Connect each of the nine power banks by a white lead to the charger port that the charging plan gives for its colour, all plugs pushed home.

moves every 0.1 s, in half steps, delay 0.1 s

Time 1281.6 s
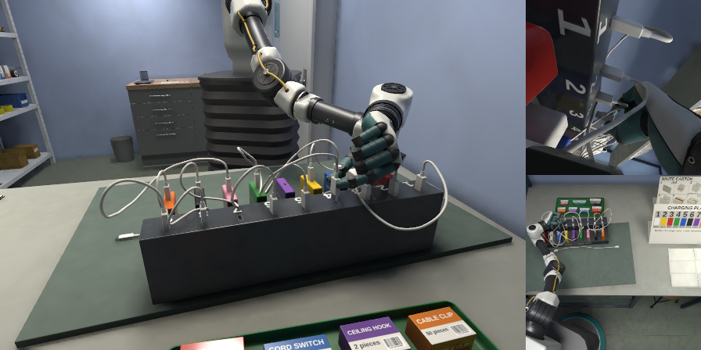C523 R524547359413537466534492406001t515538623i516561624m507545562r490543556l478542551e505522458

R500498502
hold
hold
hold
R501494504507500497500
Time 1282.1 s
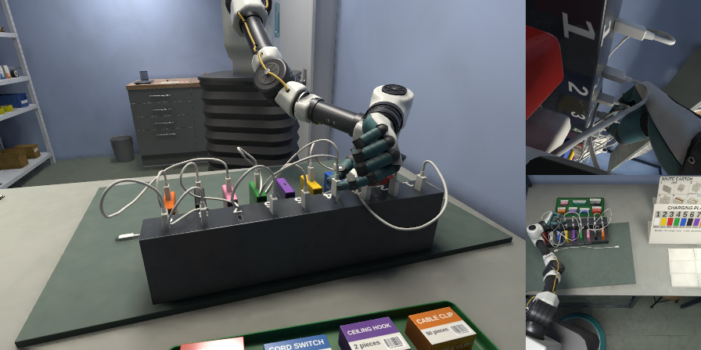C523 R525548359413537466534493406001t515538623i516561624m507545562r490543556l478542551e506521458

R503494507513500496500
R501494504511500496500
hold
hold
hold
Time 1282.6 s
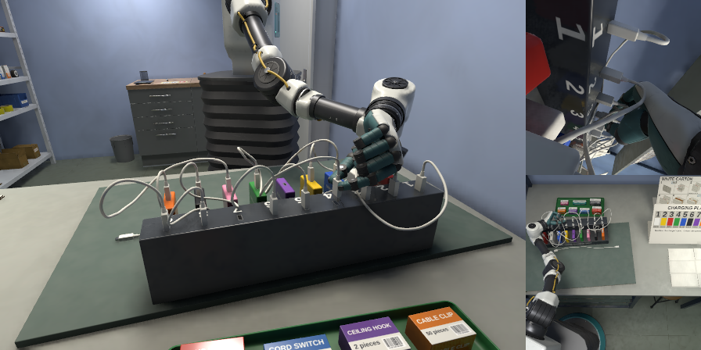C523 R525548360414541469534498406001t515538623i516561624m507545562r490543556l478542551e506521457

R497496506493500495500
R497496507486500489500
R495496507487500492500
hold
hold
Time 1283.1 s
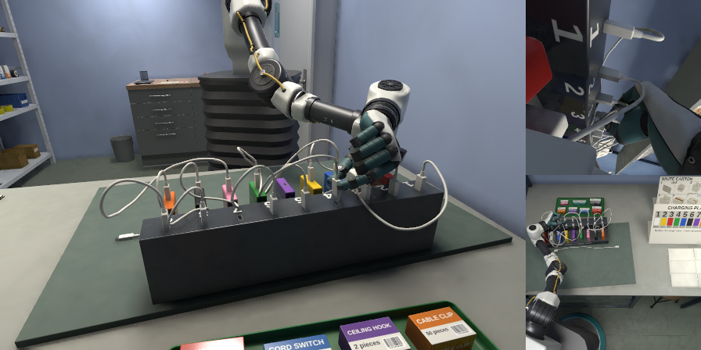C523 R525548360416543466533490406001t515538623i516561624m507545562r490543556l478542551e502522458

hold
R500496502
R500498502
R500498502
R500500502
hold
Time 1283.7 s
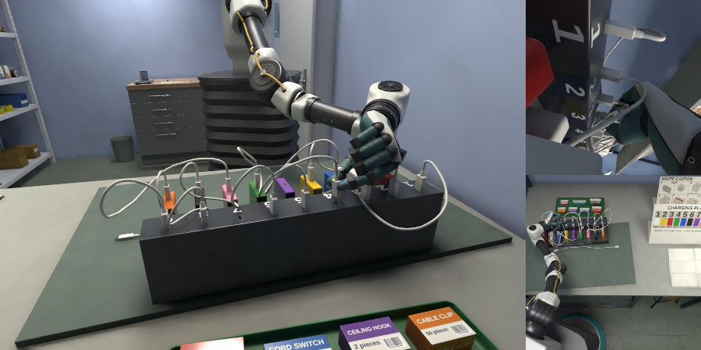C523 R525548360416543466533490406001t515538623i516561624m507545562r490543556l478542551e503522458

R499500504
R499500504
R499502504
hold
hold
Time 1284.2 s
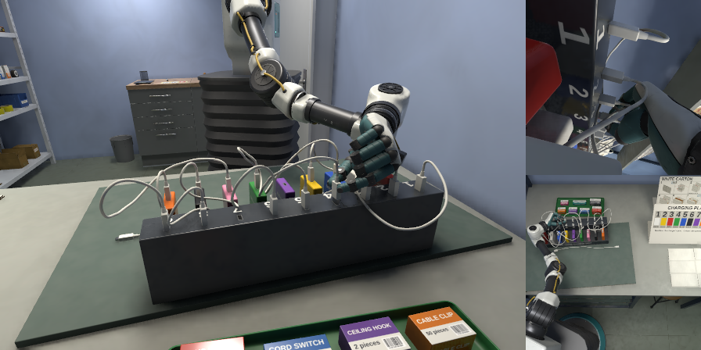C523 R525549360416543466533489406001t515538623i516562625m507545562r490543556l478542551e503522458

hold
hold
hold
hold
R497500504
hold
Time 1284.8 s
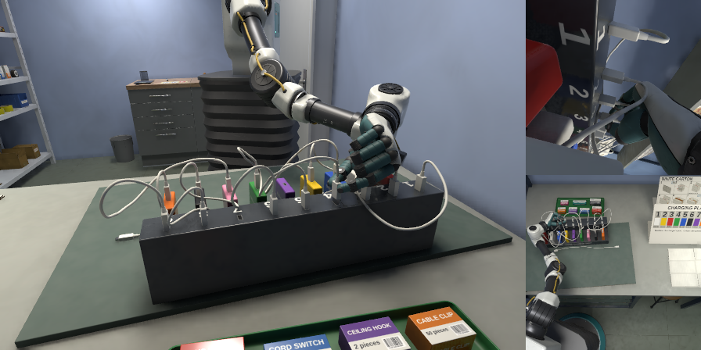C523 R525549360416543466533489406001t515538623i516562625m507545562r490543556l478542551e503522458

hold
hold
hold
R500502502
hold
R499504504
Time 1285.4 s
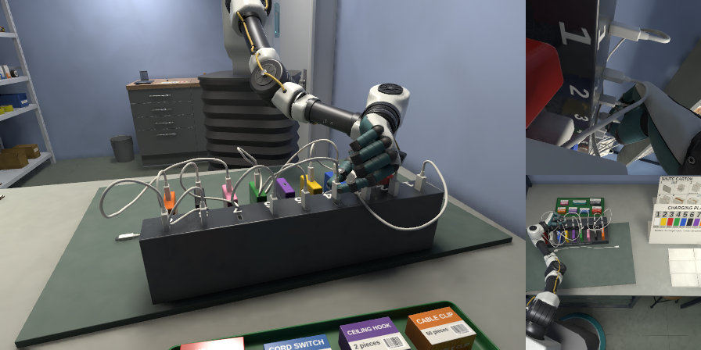C523 R525549360416543465533489406001t514538623i516562625m507545562r490543556l478542551e504522458

hold
R497506504
hold
hold
hold
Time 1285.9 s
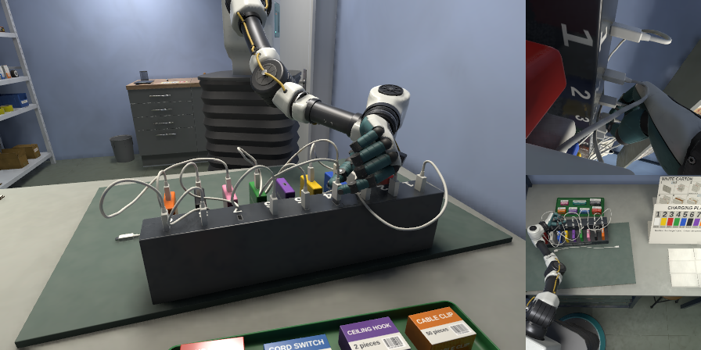C523 R525549360416542465533489406000t513538623i516562625m507545562r490543556l478542551e504522458

R497506506
R497508506
R497510506
R497510506
R497510506
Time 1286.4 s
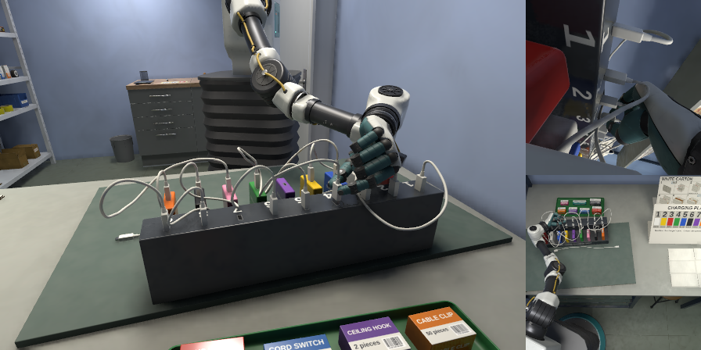C523 R525550360416542465533489406000t512539622i515563625m507545562r490543556l478542551e504522458

R497510506
R497510506
R497512507
hold
hold
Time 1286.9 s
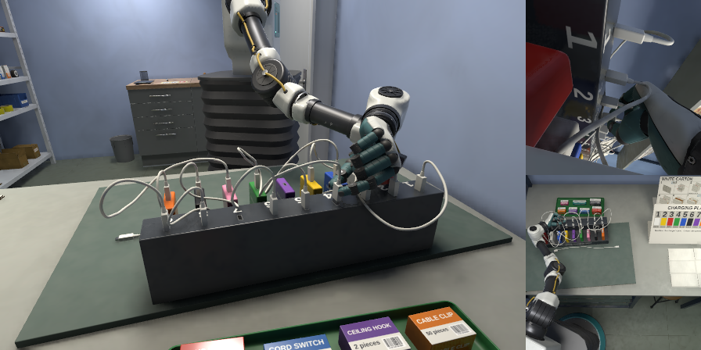C523 R525550360417542465533488406000t511541622i515564625m507545562r490543556l478542551e504522458

hold
R497510507500500498500
R494510509495500495500
R494510511491502494500
R494510511489502492500
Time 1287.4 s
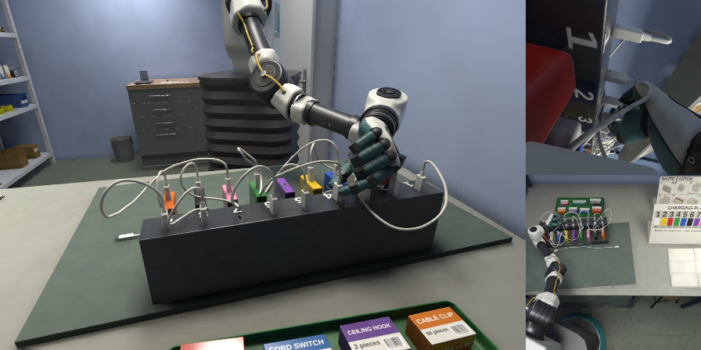C523 R525550360418543463533483407000t511542621i515565625m507545562r490543556l478542551e502523459

R494510511493500493500
hold
hold
R497508506502502500500
hold
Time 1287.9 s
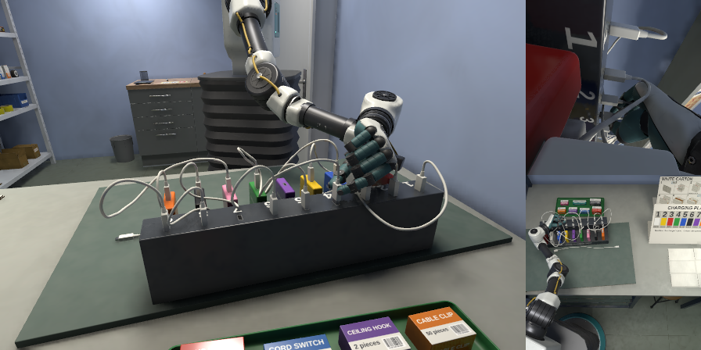C523 R525550361419544461532478408000t511543621i515567625m507545562r490543556l478542551e500524459

hold
hold
R495508505502500498500
R493508505503500493500
R493508503506500489500
R493508503506500489500
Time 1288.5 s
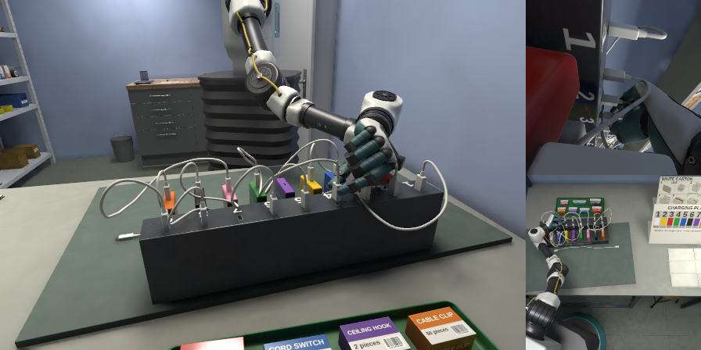C523 R524550361420547461532477408000t511543621i515567625m507545562r490543556l478542551e499524459

R493508503506500491500
hold
hold
R497510506
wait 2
R497510506502502498500
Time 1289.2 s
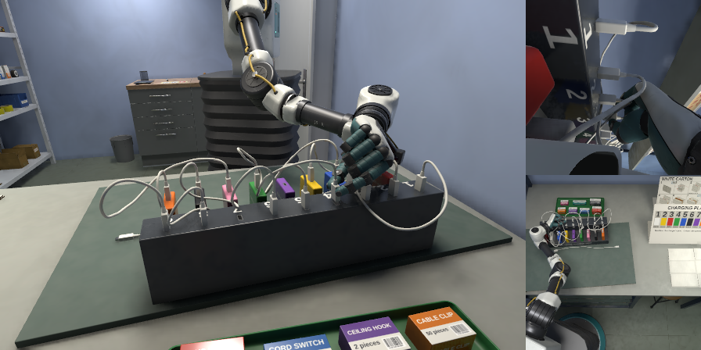C523 R524551360423551462531477408000t511544621i515567625m507545562r490543556l478542551e497524458

R497512506498502498500
R499514506496500497500
R499516508496500499500
R499514508498500500500
R497514506t510531482i509455476
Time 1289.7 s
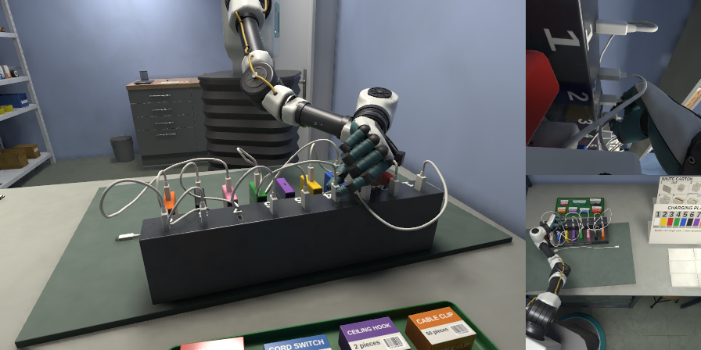C523 R524551360423550460530473408000t510544620i515567625m507545562r490543556l478542551e497525458

hold
R497514506
R497514506
hold
Rt512529483
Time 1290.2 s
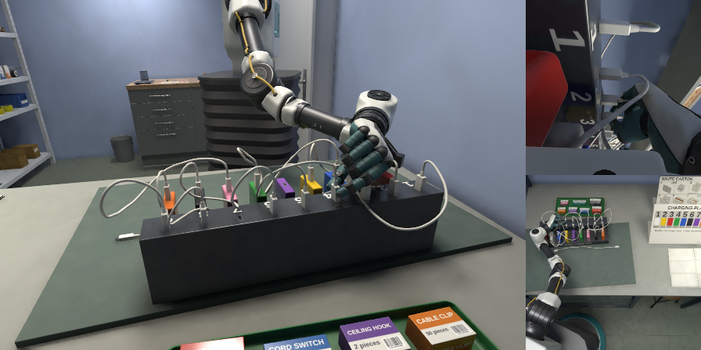C523 R524551360424550460530473409000t508545620i515568625m507545562r490543556l478542551e497525459

hold
hold
R499512506501500494500
R499510508497500485500
R499510508496502479500
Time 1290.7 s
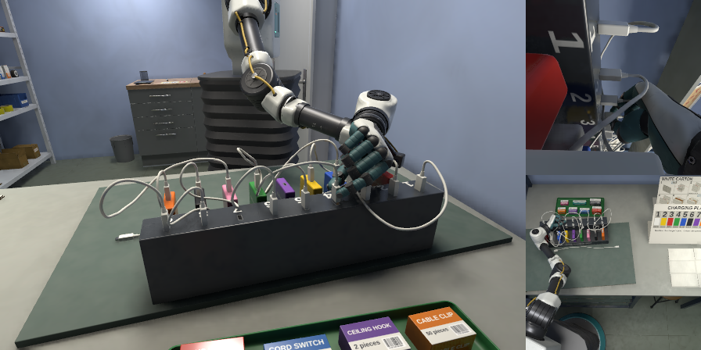C523 R524552360426553458529469409000t508545620i515568625m507545562r490543556l478542551e496525458

R497510507494502479500
R499510508494500479500t513528484i509454476
R499510508495500483500
R499510506498500491500t512529483
R499512506498502500500
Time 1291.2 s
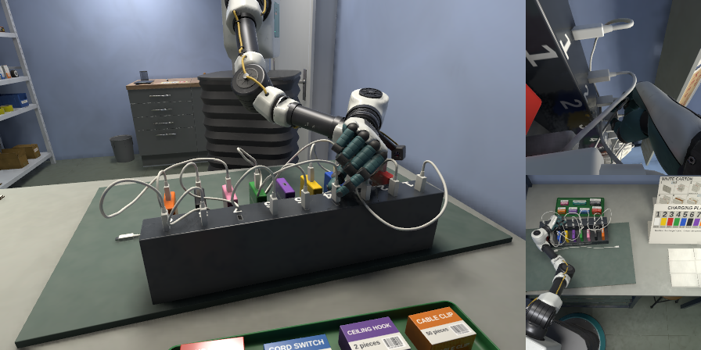C523 R524552361434560455524459412000t508546620i515568626m507545562r490543556l478542551e491525458

R499512506499502504500
hold
hold
hold
R499508504505500493500
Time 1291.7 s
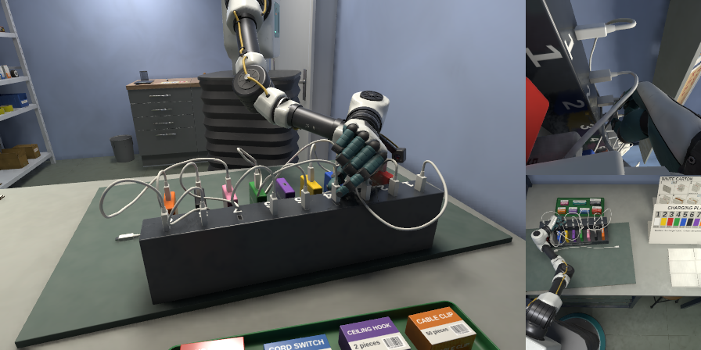C523 R524552361433558454524459412000t508547619i515568626m507545562r490543556l478542551e492526459

R499506504510500481500
R497506504511500472500
R497506506513500466500
R497506506513500466500
R497506504513500466500
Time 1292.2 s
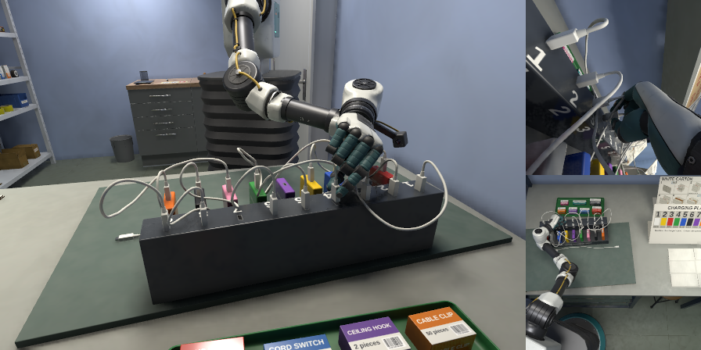C523 R525552361448575459515460410000t507547619i515569626m507545562r490543556l478542551e484522455

R497508504513500466500
R499508504513500464500
R499508504513500464500
R499508504513500464500
R497504504512502468500
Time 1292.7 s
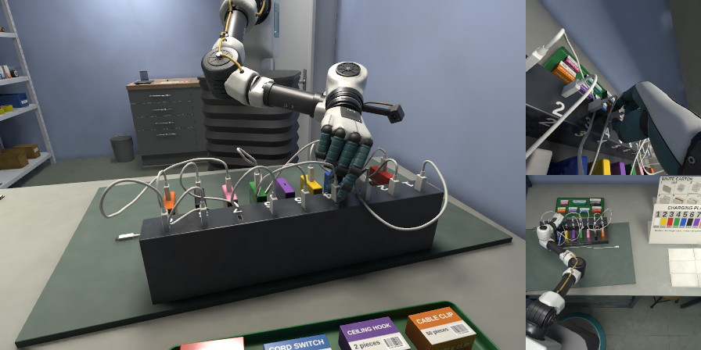C523 R525552361473590465504465407000t506548619i516568626m507545562r490543556l478542551e471511449

R497504506511502472500
R499506506508500481500
R503506507505500493500
R503508505502500500500
R503506505502500502500
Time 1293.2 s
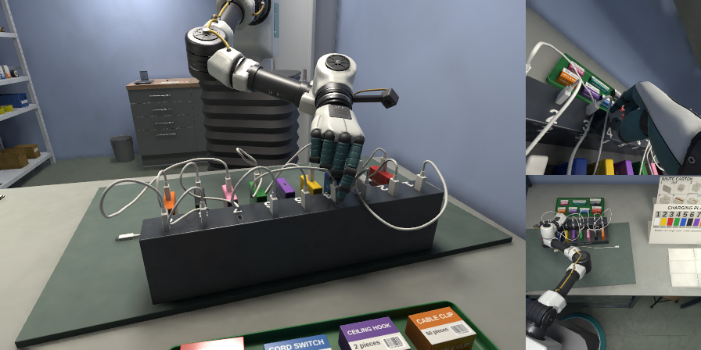C523 R525552361483593468499468405000t506548619i516569626m507545562r490543556l478542551e466504445

hold
hold
hold
R501510504504504503500
R501512504505510505500
R504514503505514505500
